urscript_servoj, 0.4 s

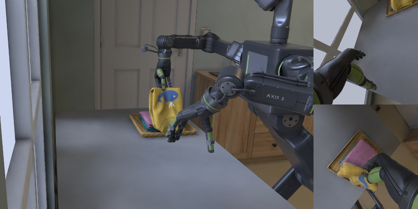R joints 118 82 -114 111 97 -91 109, 376 -367 967, -10 63 -77, 12 -76 -64, 1, tips 14 40 123, 21 56 126, 4 56 125, -12 51 122, -28 52 109. L joints 66 81 -60 109 105 -63 -26, 429 325 975, 0 -1 -100, -64 77 -1, 96, tips 15 12 123, 21 -106 124, 4 -106 125, -13 -106 121, -28 -104 102. Torso joints 394. Base. Camera 705 1187 1331, -18 -95 -27, -98 18 4
servoj([2.0572, 1.4337, -1.9936, 1.9341, 1.6900, -1.5854, 1.9040]) # right
rq_move(253) # right
set_thumb([0.014, 0.040, 0.123]) # right
set_index([0.021, 0.056, 0.126]) # right
set_middle([0.004, 0.056, 0.125]) # right
set_ring([-0.012, 0.051, 0.122]) # right
set_little([-0.028, 0.052, 0.109]) # right
servoj([1.1432, 1.4159, -1.0395, 1.9025, 1.8248, -1.0985, -0.4546]) # left
rq_move(0) # left
set_thumb([0.015, 0.012, 0.123]) # left
set_index([0.021, -0.106, 0.124]) # left
set_middle([0.004, -0.106, 0.125]) # left
set_ring([-0.013, -0.106, 0.121]) # left
set_little([-0.028, -0.104, 0.102]) # left
set_torso([0.394])
set_base([0.000, 0.000, 0.0000])

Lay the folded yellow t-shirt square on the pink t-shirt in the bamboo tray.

servoj([2.0123, 1.4614, -2.0077, 1.8593, 1.6854, -1.5331, 1.8008]) # right
rq_move(255) # right
set_thumb([0.017, 0.053, 0.119]) # right
set_index([0.020, 0.047, 0.122]) # right
set_middle([0.004, 0.052, 0.124]) # right
set_ring([-0.012, 0.051, 0.121]) # right
rq_move(1) # left
set_middle([0.004, -0.107, 0.125]) # left
